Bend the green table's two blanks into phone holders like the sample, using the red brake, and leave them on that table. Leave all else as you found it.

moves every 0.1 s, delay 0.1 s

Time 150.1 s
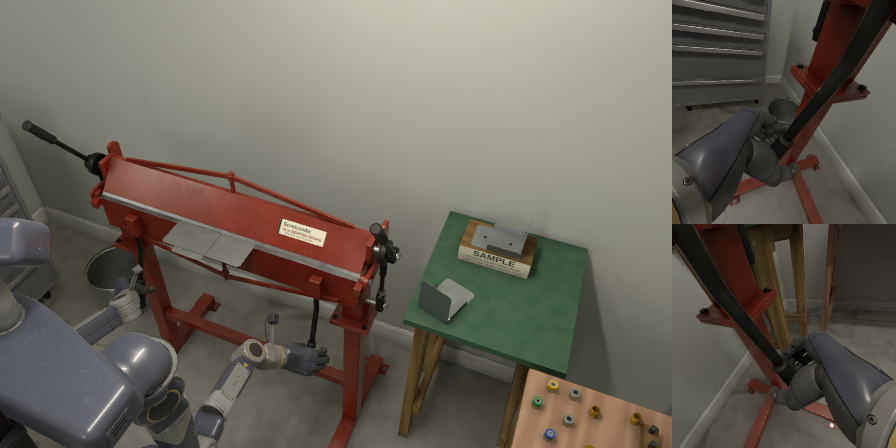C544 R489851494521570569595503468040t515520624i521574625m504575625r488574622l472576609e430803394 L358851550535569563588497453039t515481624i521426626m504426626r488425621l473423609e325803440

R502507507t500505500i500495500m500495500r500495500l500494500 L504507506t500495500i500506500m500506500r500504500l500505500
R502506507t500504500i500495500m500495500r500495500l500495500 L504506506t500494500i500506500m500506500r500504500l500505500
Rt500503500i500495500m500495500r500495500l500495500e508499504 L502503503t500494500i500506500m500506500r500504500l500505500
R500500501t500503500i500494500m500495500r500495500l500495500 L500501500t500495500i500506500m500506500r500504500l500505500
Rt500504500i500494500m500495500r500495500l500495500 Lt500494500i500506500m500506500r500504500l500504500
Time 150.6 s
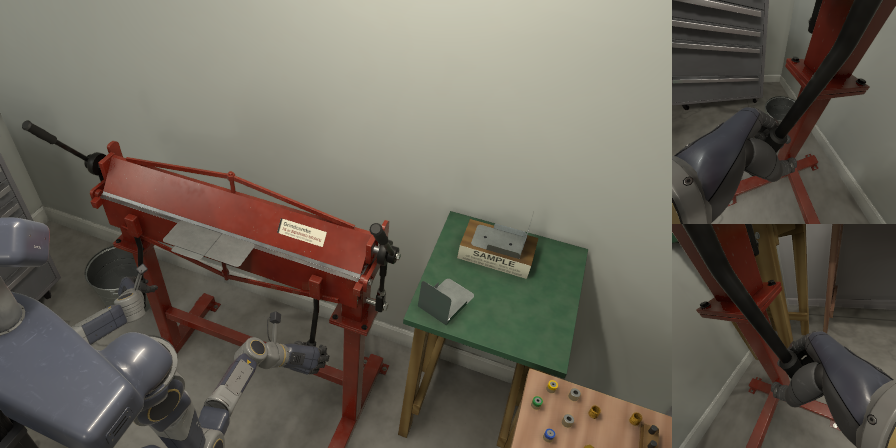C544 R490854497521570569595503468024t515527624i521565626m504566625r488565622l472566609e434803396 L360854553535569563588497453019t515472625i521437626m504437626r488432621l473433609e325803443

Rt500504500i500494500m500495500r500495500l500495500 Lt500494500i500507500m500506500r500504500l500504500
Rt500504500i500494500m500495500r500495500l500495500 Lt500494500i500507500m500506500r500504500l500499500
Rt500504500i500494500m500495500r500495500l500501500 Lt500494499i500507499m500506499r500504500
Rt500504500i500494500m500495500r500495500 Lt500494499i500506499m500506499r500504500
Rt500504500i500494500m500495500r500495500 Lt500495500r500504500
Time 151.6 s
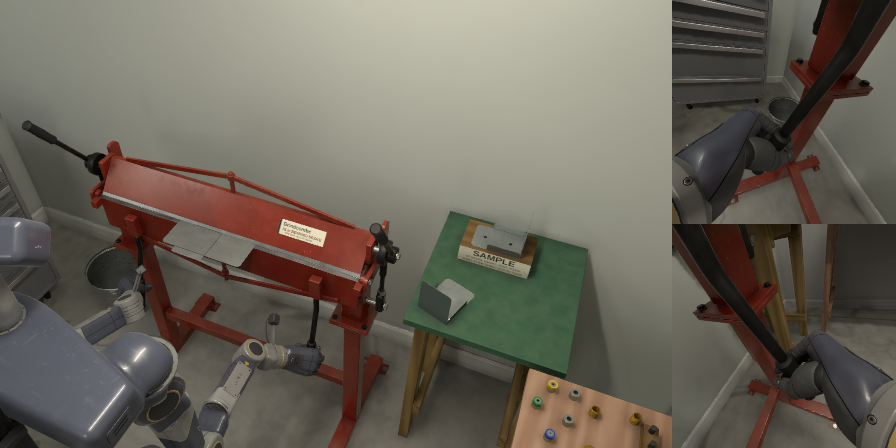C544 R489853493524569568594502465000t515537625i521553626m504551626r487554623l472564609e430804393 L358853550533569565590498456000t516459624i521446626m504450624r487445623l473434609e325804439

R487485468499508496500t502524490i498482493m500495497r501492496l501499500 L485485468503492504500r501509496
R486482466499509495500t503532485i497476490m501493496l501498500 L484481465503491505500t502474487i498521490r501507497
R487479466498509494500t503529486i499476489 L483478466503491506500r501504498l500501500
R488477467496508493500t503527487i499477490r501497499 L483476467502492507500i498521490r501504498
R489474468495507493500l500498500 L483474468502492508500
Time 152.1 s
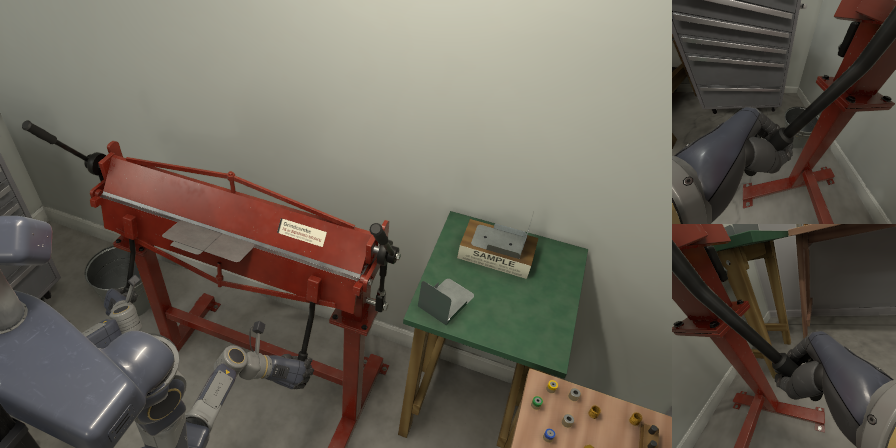C544 R484847478538569561588493452000t516541623i521553626m505546623r488548620l473563609e421804383 L351847536518569570595507469000t516457623i520447626m505453623r488451621l472435609e324804425

R490471468495507492500 L484472470502492509500r500501500l500501500
R490469469494506491500 L484469471502493510500t503473486i498518492r500502499
R491466470493506491500 L484467472502494511500
R491464471492505491500l500499500 L484464474502495512500
R492462473491504490500 L485462475501496513500l501501500
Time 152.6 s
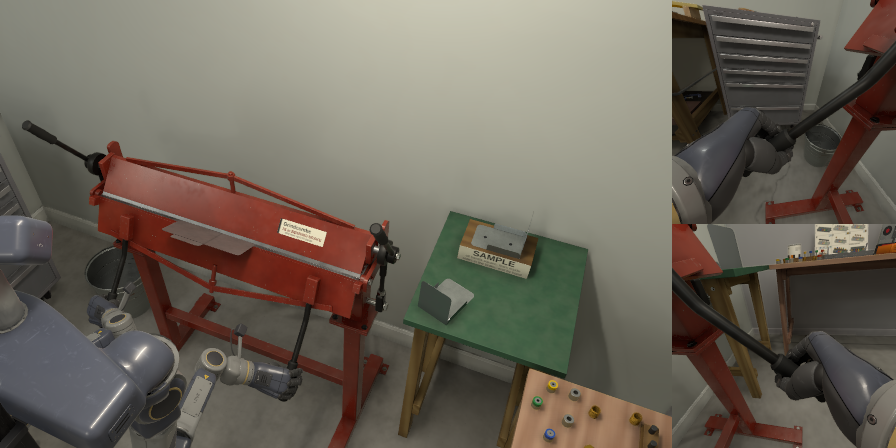C544 R479835463552571547581477446000t515539623i521552626m505546622r489547620l473561609e414802376 L343835522498570571595524479000t515458623i522447626m505454623r488453620l472436609e323802416

R493460474491504490500 L486461477501496513500
R494459476490503490500 L487459479500497513500
R493450476489503490500t505530486l500499500 L487457480499498514500
R493448478489502491500 L488455482499498515500
R495450481489501491500 L489447482499499515500
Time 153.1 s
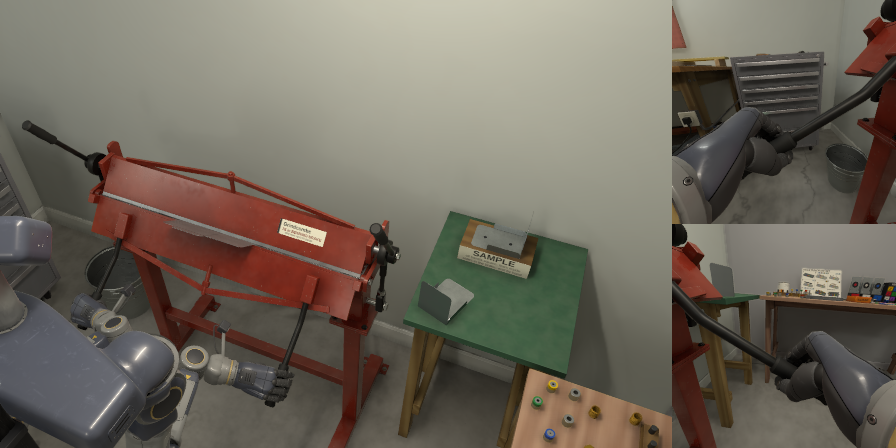C544 R475819451565570530573454449000t513535624i521551626m505544622r489547620l472559609e412801371 L337820511477570567587546482000t515460623i522448625m505455622r488454619l473436609e321801411

R496451484488501491500 L491447485498499515500
R497451486487500491500l500499500 L492449488498500516500
R499452488486499492500 L493450491497500516500
R500452490485500492500 L493450493496500516500
R501451492485499492500e502502506 L494450495496501516500
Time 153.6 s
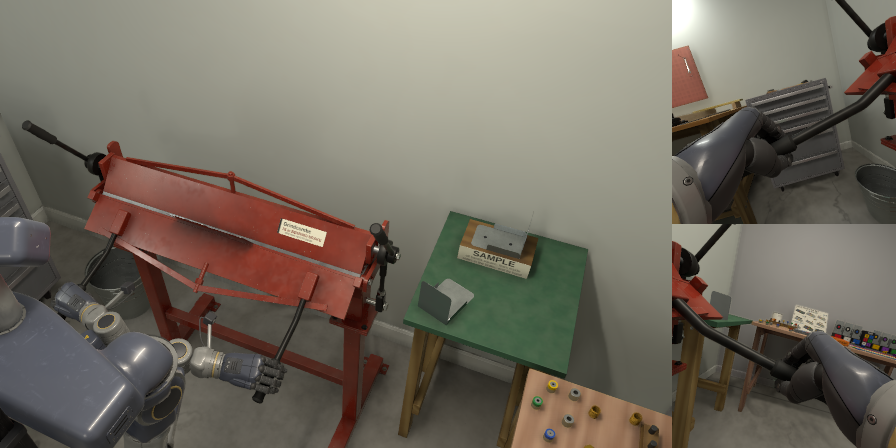C544 R473799443574566511565433464000t513533624i521550625m505544621r489547620l472558609e412800370 L333800504457566561571567477000t513465624i522449625m505456621r488454619l473436609e320801411

R502451494485499493500l500499500e502503506 L495450497495502516500
R503451496484499493500e507504509 L495450499495502516500
R504451498484498493500e511505511 L496451501495502516500
R505452500484498493500i498484492l501499500e513506513 L496452503494502516500
R505453502484498493500e514506516 L497453505493502516500
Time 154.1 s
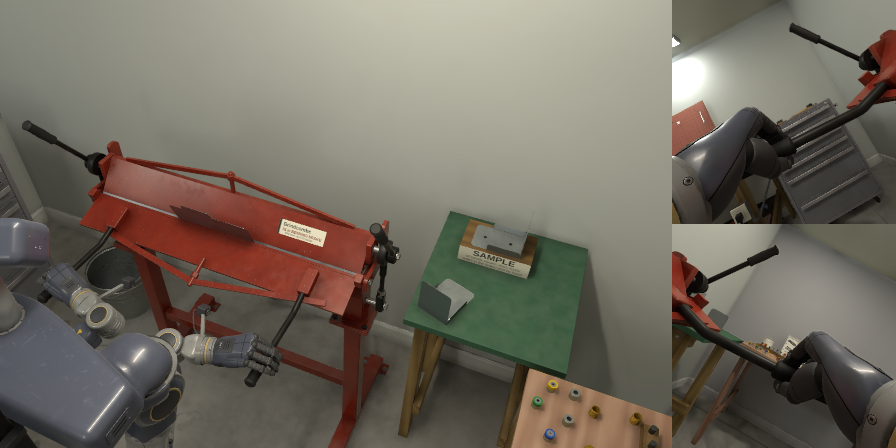C544 R473779441581558494557418490000t514531624i521547624m505543621r489547620l472557609e414802374 L331779502440558555546582466000t513468625i521451624m505457621r488454619l473436609e320802417

R505457503484498494500e515506517 L498456506494502515500
R504461504486498495500e516505518 L499461507495502514500
R505466505488499496500e515505518 L500466507495502512500
R505470505490499497500e515504517 L500469507496501510500
R505474504492499497500l500499500e515504515 L500474506497501508500
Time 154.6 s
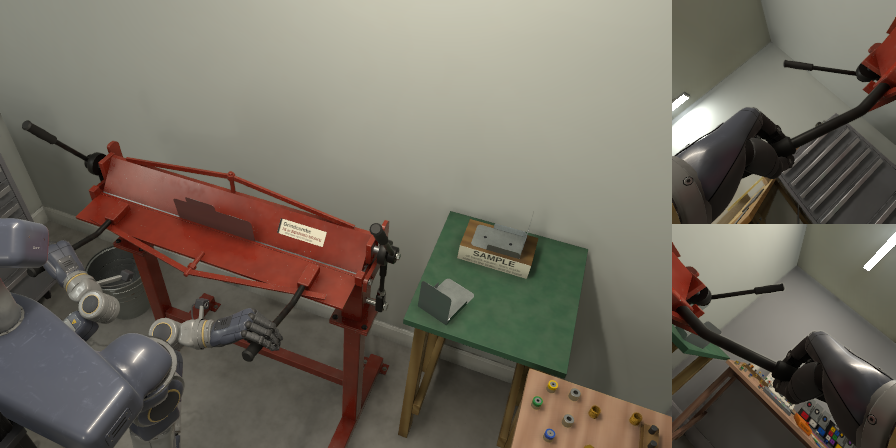C544 R475763442587546482549414515000t515532624i521544623m505543621r489547620l473556609e419803380 L331763504427546551522586454000t514467624i521455623m505457621r488454619l473436609e322803424

R504478504494499498500e514504513 L499478506497501506500
R503483503496500499500i498489495e514504511 L499482505498501503500
R503487502497500499500l500499500e515503508 L499486504499500501500t505462484l500501500
Re515503506
Re515502504 L499491502
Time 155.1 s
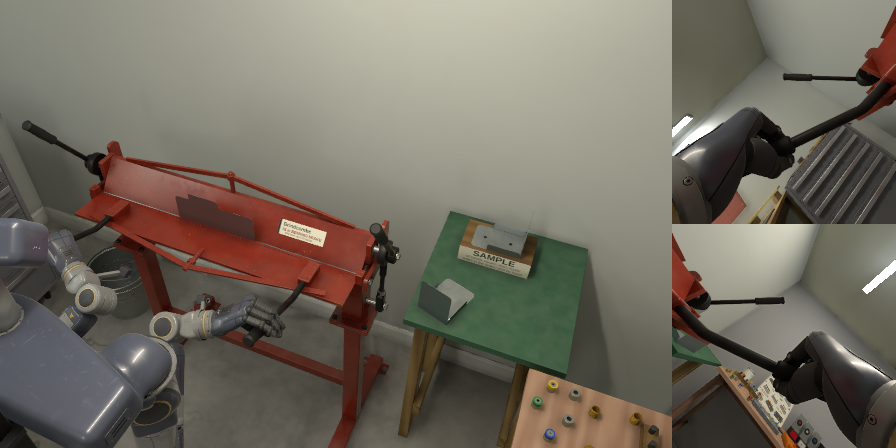C544 R476757444589541480545414524000t515532624i522546624m505543621r489547620l473555609e419803383 L331757505424542550514585450000t514466624i521455623m505457621r488454619l472437609e323803427

Rl500499500e516502505 Ll500501500
Re517502503
R501494499e517503503 Ll501502500
Re517502503
Re517502502
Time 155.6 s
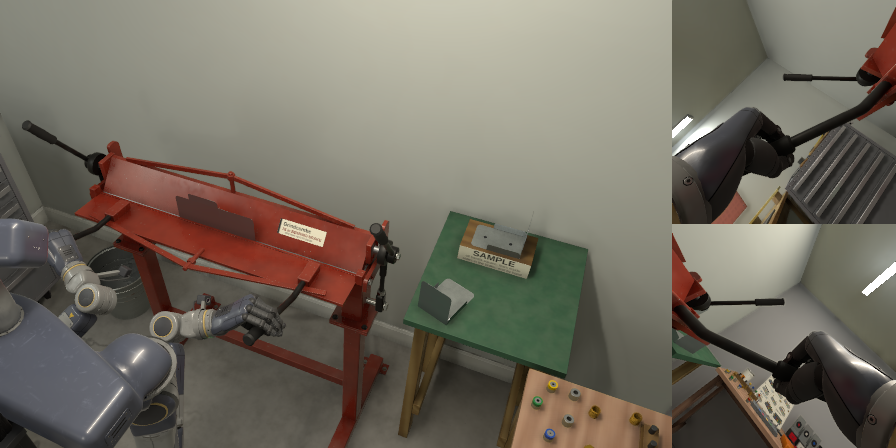C544 R476757444589541480545414525000t514532624i522545624m505543621r489547620l473554609e419803383 L331757505424542550514586450000t514465624i521455623m505456621r488454619l472439609e323803428

Re517502503
hold
hold
R502503498502501501500t503528490i498490495l500499500 L497501502501500498500t503472490i499508496l500501500
R501508497505501502500t501510498i499497499 L497506501502499496500t501490498i500503499
R499512496508501503500t501498500i501501500m500501500r500501500l500501500 L498510498504498492500t500502500i500499500m500499500r500499500l500499500
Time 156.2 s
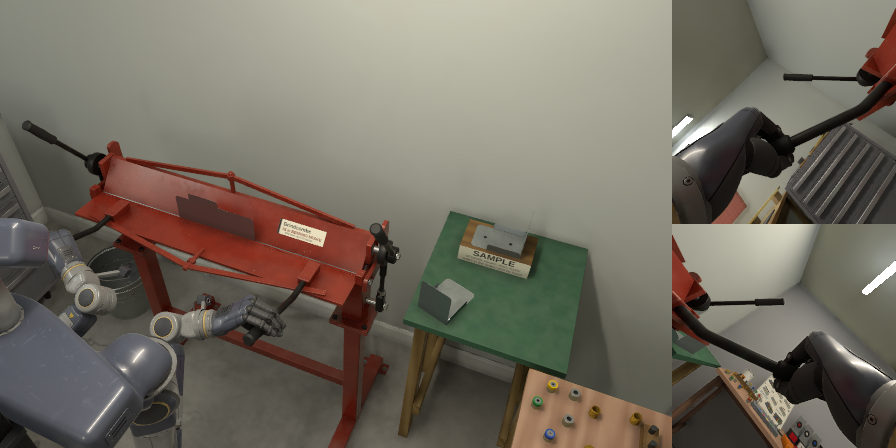C544 R476759443589542480546414523000t514533623i520544623m505544621r489547620l473553609e413802381 L330759505425542551515586451000t514465624i522455623m505456621r488454619l472439609e322803424

R498516495512502504500t501497500i501503501m500502500r500503500l500503500 L498515497505498488500t500502500i499497500m500498500r500498500l500497500
R497523494516503506500t501501499i501505501m500504500r500504500l500505500 L498522495507498485500t501499499i500495501m500496501r500496500l500495500
R496527493518503506500t502507499i501507502m500504501r500504500l500505500 L499526494508498482500t502493498i500495500m500496500r500496500
R497530493519503506500t502511499 L499528494509497481500t502488498i500497500m500497500l501500500
R498529494520503507500t501516498i501505501 L499529495509497481500t501482498l501502500
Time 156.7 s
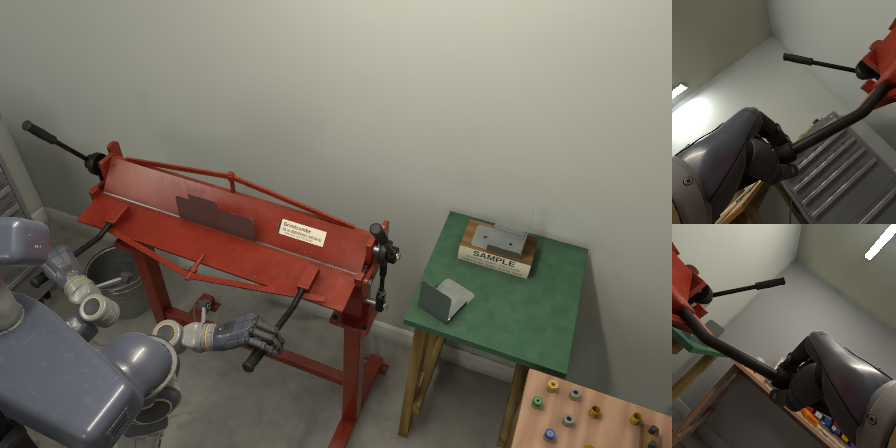C544 R475774442584553490553415500019t514513625i521545624m505548621r489551620l473559609e401798374 L330774504435553554536585462020t514487625i521451623m505452621r488450619l472435609e320801416

R499528495520503507500t501521498m500501500e490496497 L499529497508497481500t501476497
R499528496519503507500t501524497e491496498 L499528499508497481500t501473496
R500528498518503507500t501527497e494498500 L500528500508497481500t501471496l500501500
R503528500518503507500t500530496e497499501 L499527502508498482500t501469495
R504527501518502507500t500530495e499500502 L500526503507498482500t501468494
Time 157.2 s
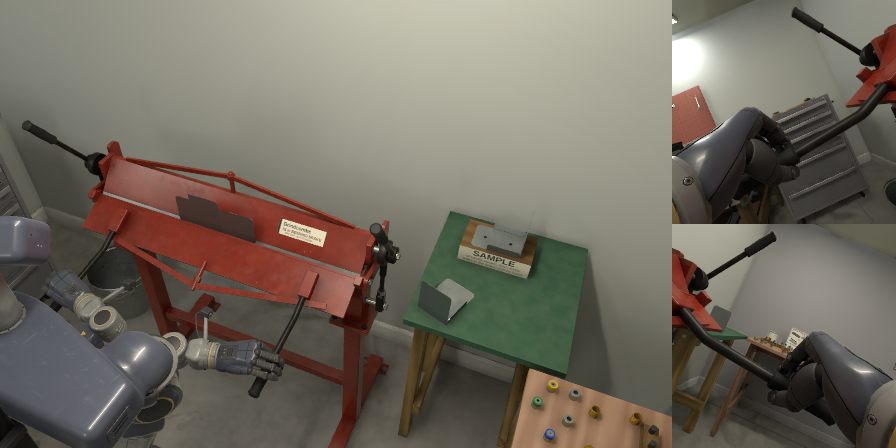C544 R473794443577563507562427471017t515515625i521546624m505549622r489552620l473559609e397796372 L332795504451563561564573475017t514483625i521450623m505451621r488449619l473437609e319800411

R504526503517502507500t500529494i501505501e500501503 L501526505506498482500t501468493
R504526505516501507500t500529493i501505501 L502526507506499483500t501469492
R505527506515500507500t500529492i500505500 L502525508506499484500t501470491
R506526508515500508500t500529492i500504500 L502524510505500484500t501471491
R506525509514500508500t499527492i500503499 L502524511504501484500
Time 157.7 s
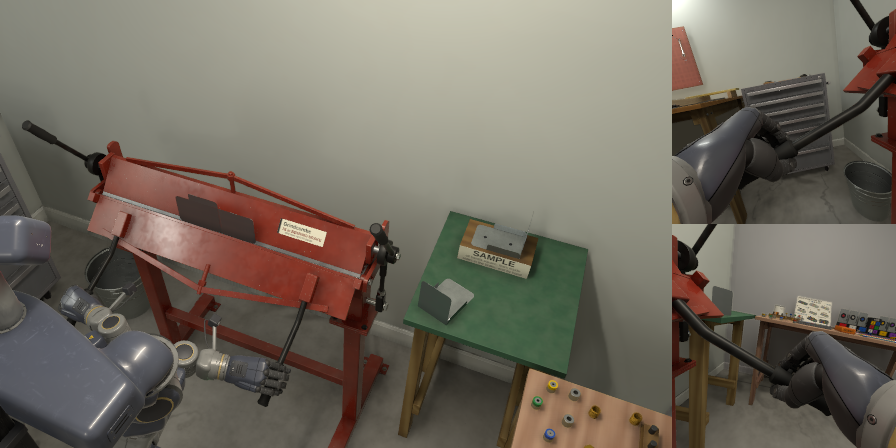C544 R475813450569568525570447452011t516525624i522552626m505549622r489552620l473559609e398798374 L336814509470568567582554482006t515471625i521449623m505451621r488449619l473438609e321800412

R506525511513499508500t499526492i501503499 L503524512504501484500t500475491
R508524512513499508500t499523492i501503498 L504523514503501485500
R509523513512498508500t499519493i500500499 L504523515502502486500t499479492i500502499
R510523515511498507500t498517493i499496500 L505523516502503487500t499482493
R511522516510497507500t498515494i499495500 L506522518501503487500t498483494i500503499
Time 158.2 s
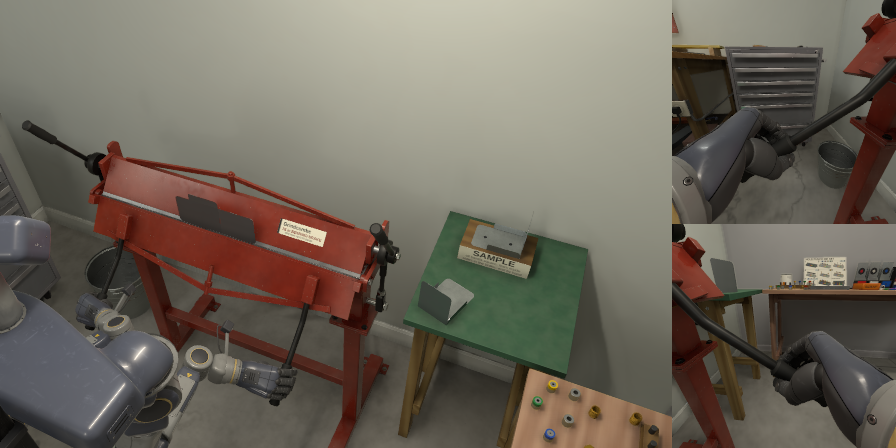C544 R477830460558569543578469445003t516534622i522555625m505549622r489552620l473559609e405800378 L342830519491569572593531481001t516465623i521448624m505451621r488449619l473438609e322802417

R511521518509496508500t498513495 L507521519500504488500t498484494i500504499
R510520519508495508500t498511495i500495499 L507520520500505489500t498486495
R510520521507495508500t497510496 L508520521500505489500t498488496i500505499
R510519522506494507500t497508497i499494499l500499500 L509519522499506490500t498490497
R510517524505493507500t497507498i499493498l500498500 L510518523498507492500t497492497i499506498r500502499
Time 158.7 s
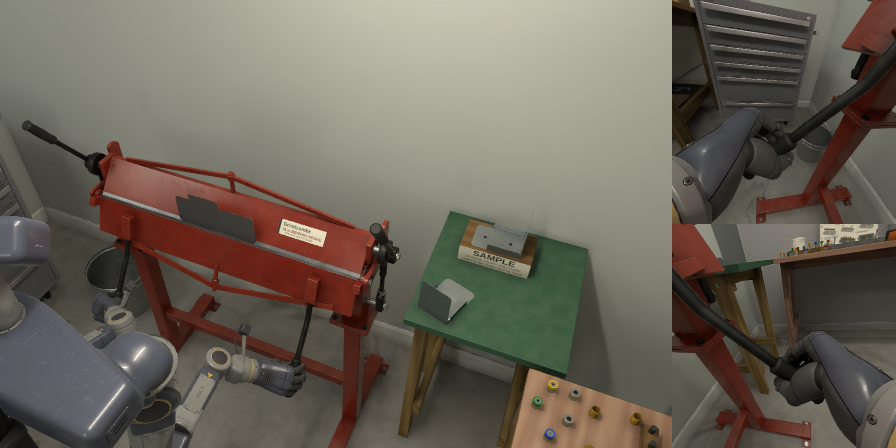C544 R482842473545569558585488449002t515535622i523554626m505549622r488553620l473561609e418803383 L348842532512568572596512474000t515463622i522447624m505451622r488446620l473437609e324803425

R510516525504493507500t497505498i498492497 L511517523498507493500t497493498m500501500
R509515526503492506500t498504499i498491497 L512516523498507494500t497495498r500504498
R508513524502492505500t498503500i499493497 L511514522497507495500t498498499i499506497r500505498
R506511522501493504500t498501500i499493497r500497499l500498499e529497512 L511511520497507496500t499499500r501507497
R505508520500494503500t499500501 L510508516498506498500t500501501i499504498
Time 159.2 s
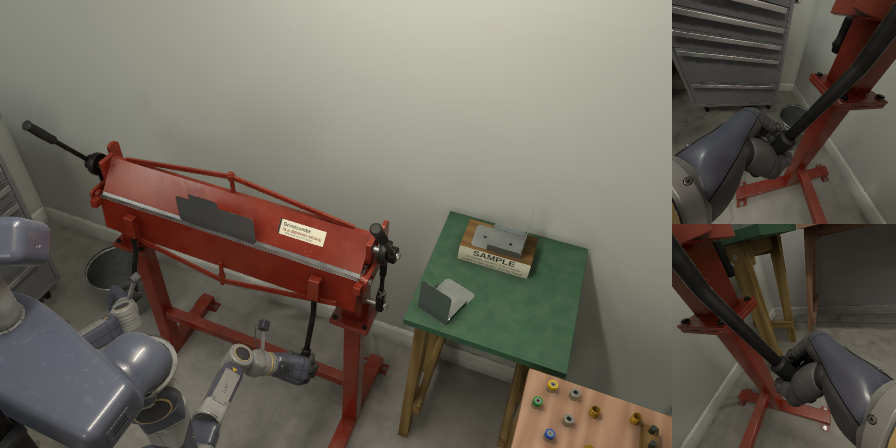C544 R488851488529568567592500460001t513534622i522550625m505549622r488555621l473560610e434803390 L355851545528568567592501461000t513463622i522451623m505451622r487444621l473437609e325803436

R504506517500495502500t500498501r500495498l500498499 L509507513498505498500t500503501r501508496l500502499
R502504514500496502500t501497501 L508505510498504499500t500504501r501509496
R501503511500496502500t501497501r501495498 L506503508499503499500t501505501i499501500r501509495
R499502508t502497501i500499500r501495498 L505502505499502499500t502503501r502509495
R499500505t502500500l501497500 L504501502t501500501i500498501r502509496
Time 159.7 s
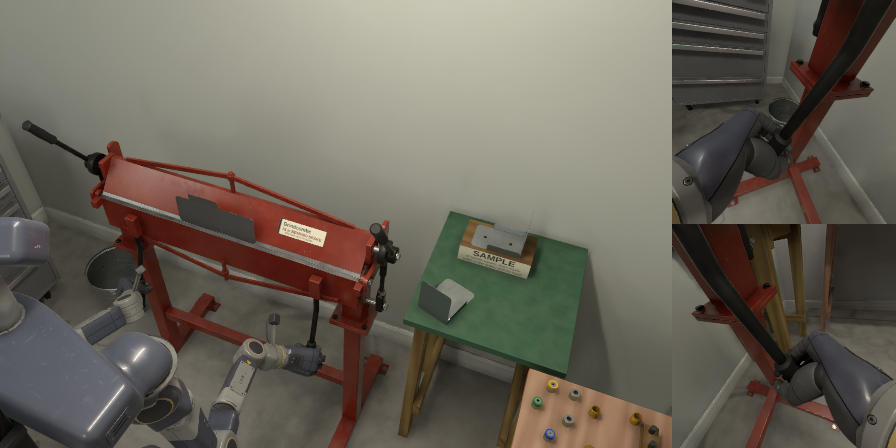C544 R491854496522569569595502468002t513530624i521546623m505549622r489552620l472560609e442801395 L359854553535569564589498454000t513468624i520453622m505451622r487448619l472437609e326803442

Rt501502500i500501500 L503500500499501500500i501497501l500502500
Rt500504500i500501500 Li501497501
Rt500503500i500502501r500502501l501496499 Lr500503499
Ri501503501 Lr500502499
Rr500502501l501495499 Lr500501499
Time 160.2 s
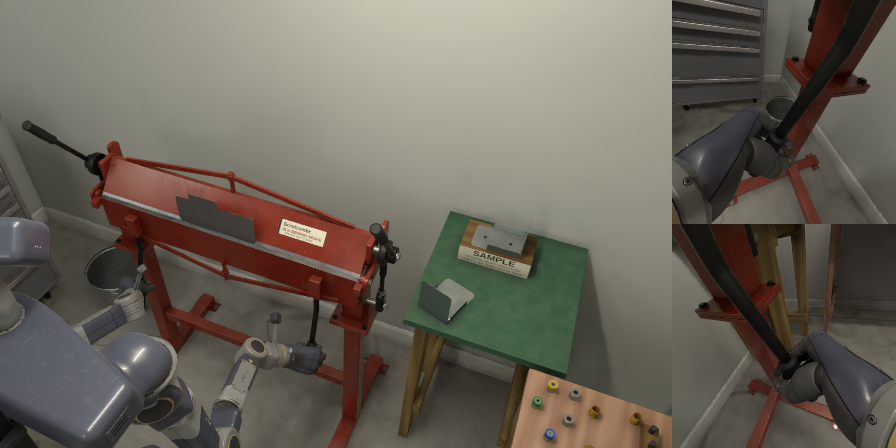C544 R491854497522569569595502468001t514533624i521549625m505549622r489551620l472560610e442801395 L359854553535570563588498453001t514467624i521450623m505451622r488452618l472437609e326803443

Lr500500499
Rt500497500i500508501m500508501r500508500l501502499 L501499498t501504500i500491501m500491501r499492501l501499500
R498498500t500488500i500519501m500515502r499517501l501509499 L500498497t501512500i500484501m500482502r499480502l501491500
R498497499t500487501i500522501m500520503l501512500 L499497497t501513500i500480502r500476502l501488500
R499497497500500500500i499516500m499516502r499510501l502512500 L498497498i500485501m499485502r501484502l501488500
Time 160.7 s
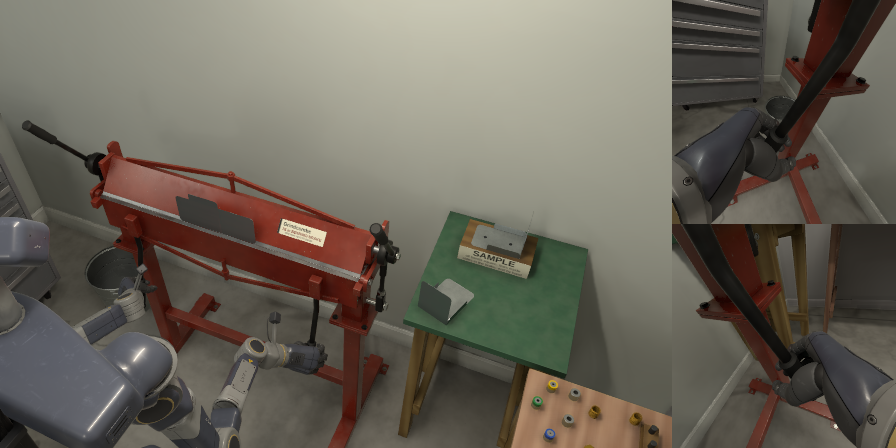C544 R490854497521569569595503468027t514524624i522567626m505564624r488566621l473569609e442801395 L360854553536570562588497453026t515477625i521435624m505436624r487433620l473429609e326803442

R499496496m499510501r499508500l500509500 L498497497m499490502r501492501l500494500
R498494495t501498500r500506500l499504500 L497495495l499498500
R497490490r500504500 L495490492i500498500
R496484484m500501500l499500500 L492484487m500499500
R494479481500499500500 L490480482501500500500
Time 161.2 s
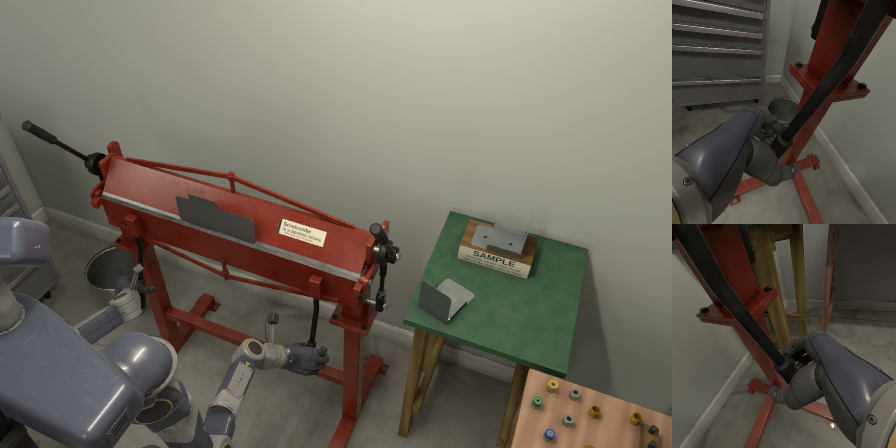C544 R489849492521570569595503468040t515519625i521574625m504574625r488574622l473577609e435803390 L357849549535570562588497453039t515481624i521426625m504426625r488425621l473423609e325803437

R493475480 L488476481502499499500
R493471481498498498500 L487472484503499498500
R494464484496496497500 L487466488505498497500
R494458489494493496500 L485461492508496495500
R494452493492491494500 L484457496510495493500
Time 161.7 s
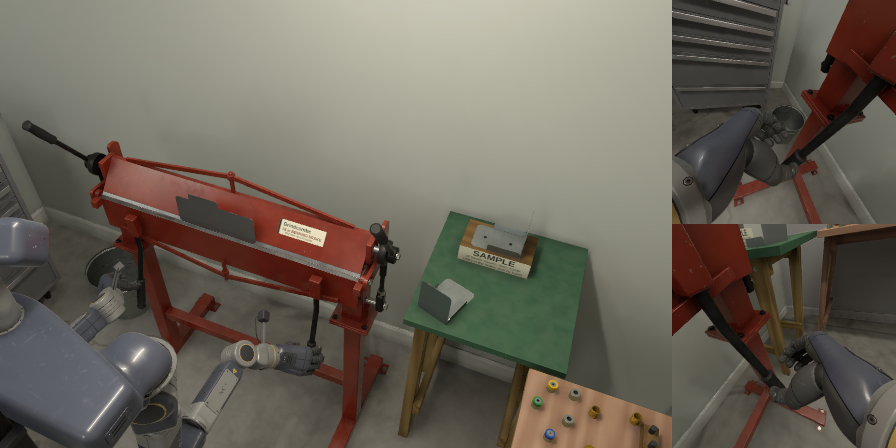C544 R485832483519573566597498475040t515519625i521574625m504574625r488574622l473577609e418803384 L350832542536563569590496456040t515481624i521426625m504426625r488425621l472423609e325803423

R494448495491490493500 L484453499512494492500
R494447496490489493500 L484452501513493492500
R494446496490489493500 L484452501513493492500
R493446497490489494500 L484451501513494492500
R492448498491489494500e544498511 L484451501513494492500
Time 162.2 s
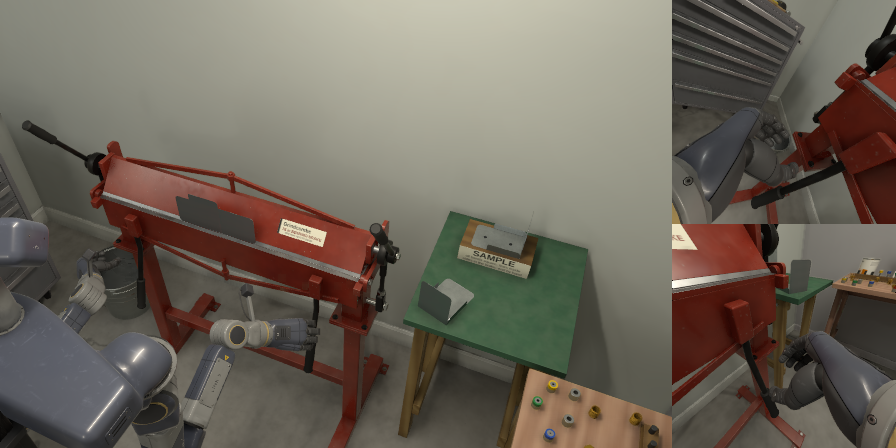C544 R482803480517582555598482496040t515519625i521574625m504574625r488574622l473577609e426803386 L341805542535539585594492466040t515481624i521426625m504426625r488425621l472423609e325802418

R491450500492488495500e552494515 L484452502513495493500
R490452502493488497500 L483452503513496494500
R486454507494487498500 L482452503513497494500
R484457510495487499500 L482452504513498495500
R482460513496487501500 L483452506513500496500
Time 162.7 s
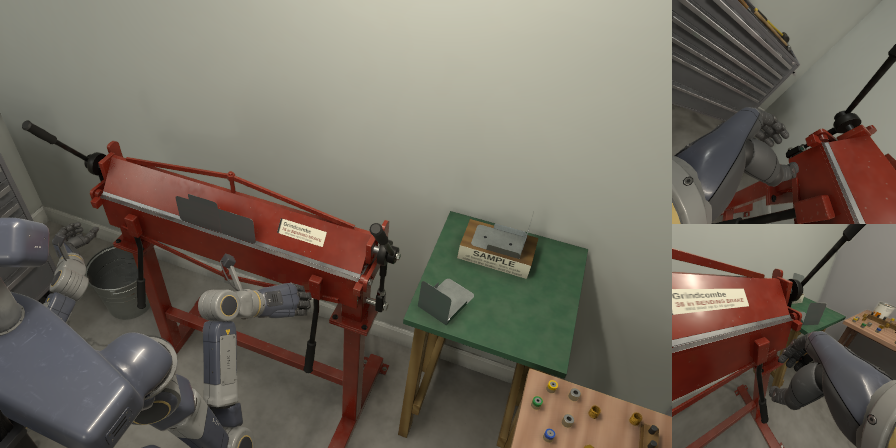C544 R475777483510587548595477521040t515519625i521574625m504574625r488575622l473577609e454796399 L332778545532514594595488470040t515481624i521426625m504426625r488425621l472423609e326803420

R480462517497486502500 L482452507513501497500
R478464520499485503500 L481453507513501497500
R476467523500485505500e521471535 L481453508513502498500
R474470527500484507500 L480453509513504499500
R473471529501484508500 L481453510513505500500
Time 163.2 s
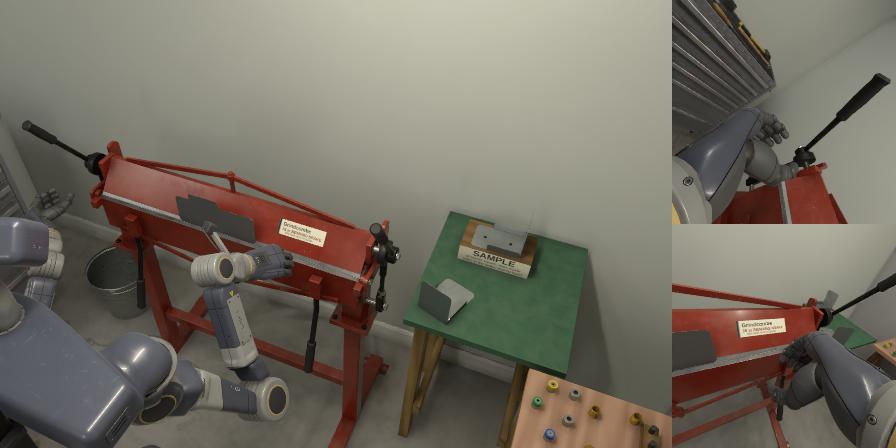C544 R462759495490589545587485548040t515519625i521574625m504574625r488575622l473577609e468781420 L322751550536489593593492463040t515481624i521426625m504426625r488425621l472423609e326803431

R471472531502484508500 L481453510514505501500e491499530
R470473531502484509500 L481455511513504501500
R471473531502484509500 L483458512512504501500
R471473531502484509500 L490462515510504500500
R471474532502484509500e495478524 L498470519507502500500
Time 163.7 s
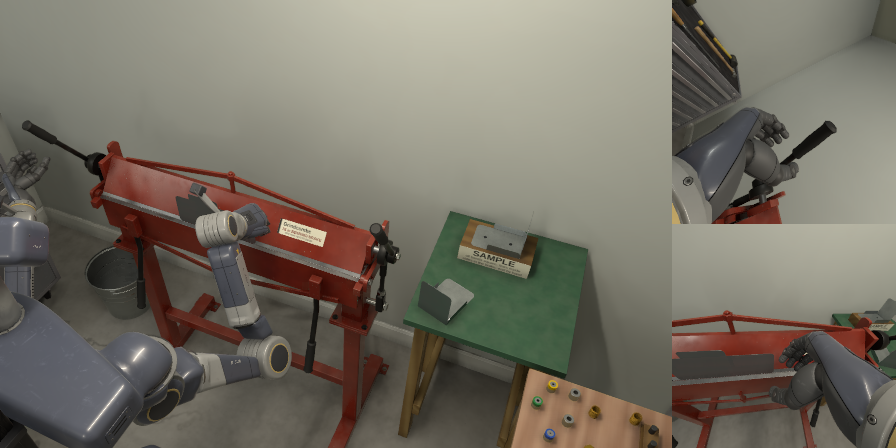C544 R445744512462584540569497572040t515519625i521574625m504574625r488575622l473577609e466769437 L314727557544469585589503455040t515481624i521425625m504426625r488425621l472423609e320801449

R473477531503485509500 L505479520504501500500
R478485530503486509500 L508487517
R484497528504487509500 L507493512
R491511526505488510500 L504497505
R497523522505489510500
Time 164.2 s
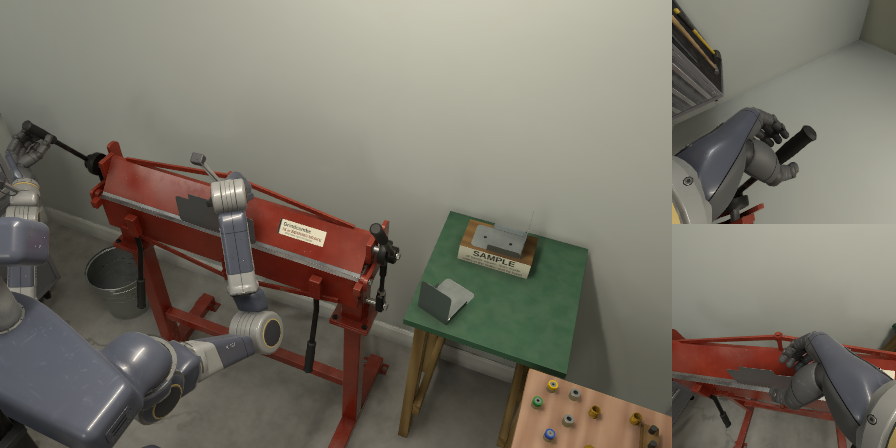C544 R432739529439573531547503588040t515519625i521574625m504574625r488575622l473577609e462764444 L317720565545467583589505454040t515481624i521425625m504426625r488425621l472423609e319798459

R503529517505492509500
R505527512505496507500
R504515505503499504500 L500499499
hold
R500499498500500500500
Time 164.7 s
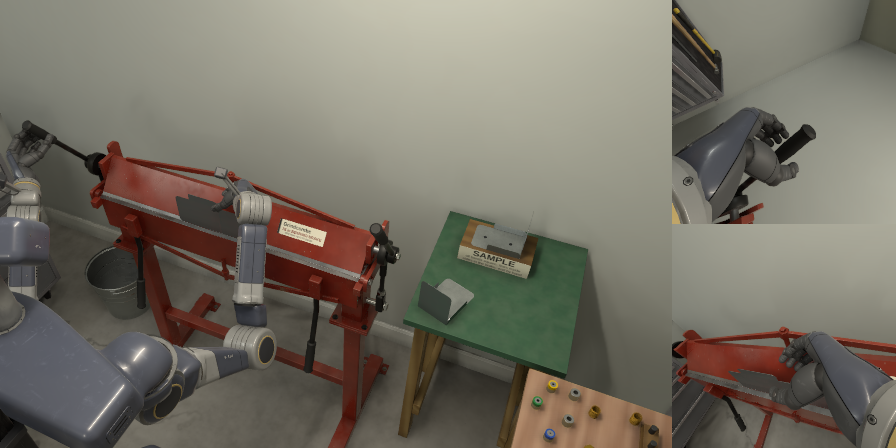C544 R433749534429564529540502592040t515519625i521574625m504574625r488575622l473577609e459772440 L317720565545467583589505454040t515481624i521425625m504426625r488425621l472423609e319798460

hold
R500500499t500506500i500495500m500496500r500495500l500495500
R498501500 L501499500
R495504501t500506500i500495500m500496500r500495500l500495500 L501498502
R491507502t500505500i500495500m500496500r500495500l500495500 L502496505
R489509503t500505500i500495500m500496500r500495500l500495500 L504495507
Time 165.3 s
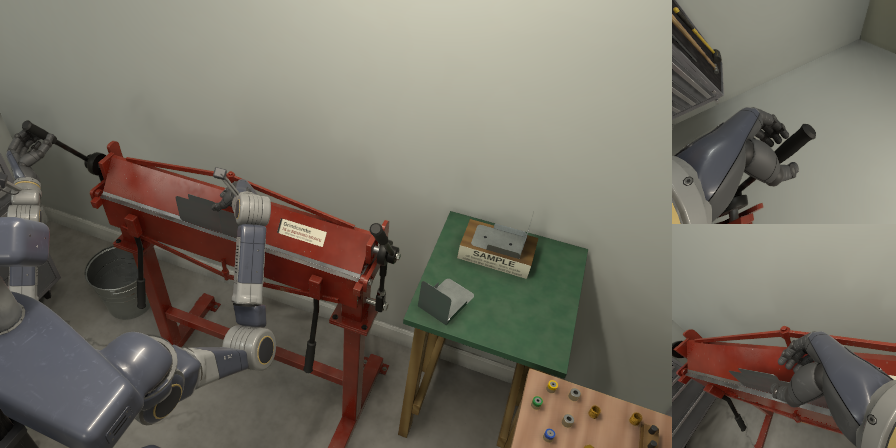C544 R432750535429564529540502592029t515526625i521569625m504570625r488569622l473571609e457773440 L317720566545467583589505454040t515481624i521425625m504426625r488425621l472423609e319798461

R488510504t500505500i500495500m500496500r500495500l500495500 L505495509
R487511504t500505500i500495500m500496500r500495500l500495500 L505495510
R487511504t499505500i500495500m500496500r500495500l500495500 L506494510
R490509503t499505500i500494500m500496500r500495500l500495500 L506494511
R493505502t500505500i500494500m500496500r500495500l500495500 L506494511
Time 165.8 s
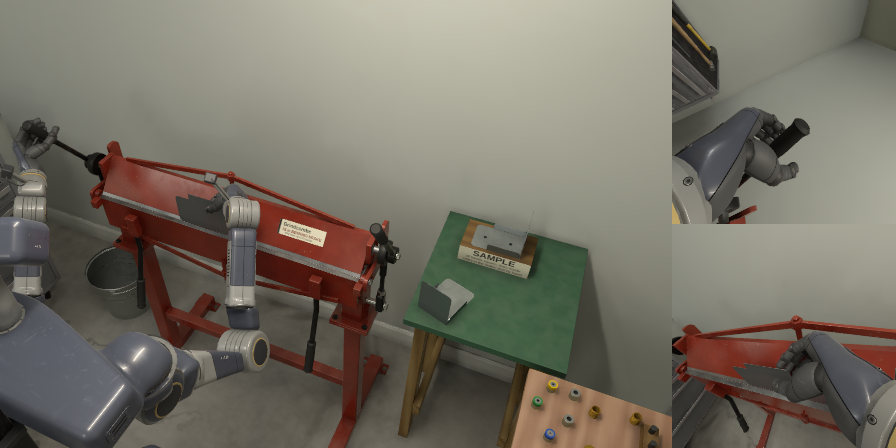C544 R425756538429564529539502592013t515533625i521560626m504563625r488561622l473563609e454776440 L320717572545467583589505454040t515481624i521425625m504426625r488425621l472423609e320795467

R496503501500500500500t500505500i500494500m500496500r500495500l500495500 L506494510
Rt500505500i500494500m500495500r500495500l500495500 L505495508e499494509
Rt500505499i500495499m500495500r500495500l500495500 L503496506
Rt500505499m500495500r500496500l500496500 L502498503
Rt500501499m500495500 L503497503
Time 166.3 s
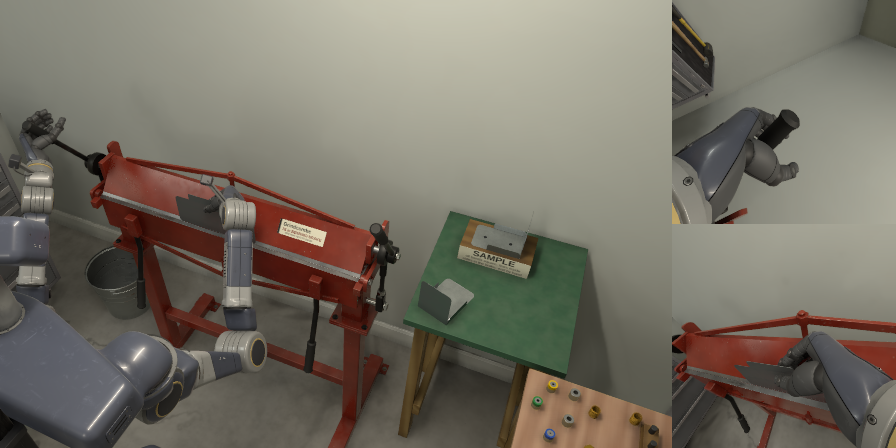C544 R423757538429564529539502592000t515540625i521553626m504556625r488553622l473555609e453776440 L322715577545467583589505454040t515481624i521425625m504426625r488425621l472423609e321792471

Rt500501500i500499500m500495500r500500499 L503495505499500500500
Rt501511497i499494498m500499499r500497499l500497500 L505492510497500501500
Rt502523491i499488495m500497497r501497498 L509488518495501502500
Rt504533483i498483491m500494495r501496498 L512485525494501502500
Rt504531484i498482492r501495498l501497499 L519482533493501503500
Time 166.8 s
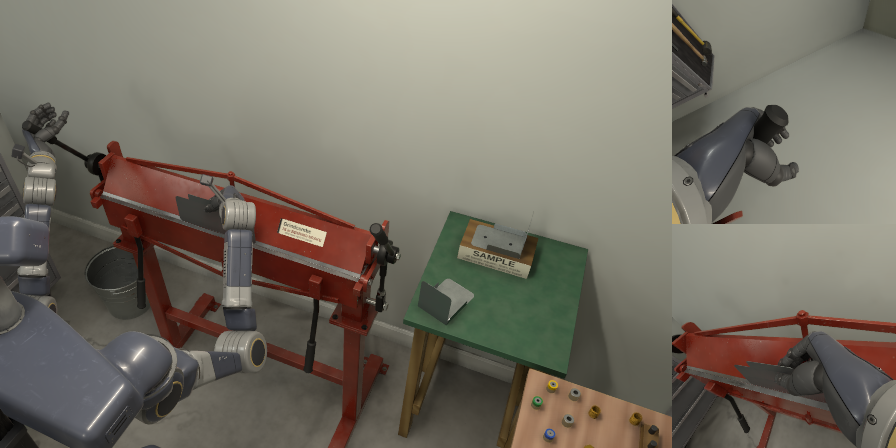C544 R423757538429565529539502592000t515542624i522552626m504553624r488552622l472552610e453776440 L324713583545471585589503454041t515482624i521425625m504426625r488425621l472423609e321788478

Rt504531484i497481491m501493497r500497498 L523482542491502504500
L524486545490502504500t501498500e500462536
R501501500r500497499 L525491547489502504500t501497500
R500501498 L525497547489503504500
R499501495 L525501548490503503500t501496500
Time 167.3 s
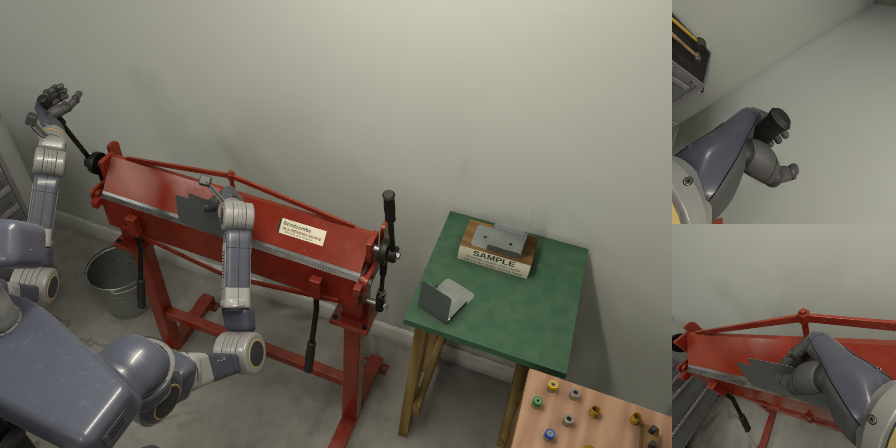C544 R423757537429564529539502592000t514543624i520553626m505552624r487551621l473550609e453776439 L331707599545485588589501455042t515483624i521425625m504426625r488425621l472423609e323772493

R497500492 L525505548492502501500
R495500489 L525509546494502500500t501496500l501500500
R495500488e503506493 L523512541496502499500
R495501487499499501500 L520513534498502499500
R497500487499498503500 L517513527
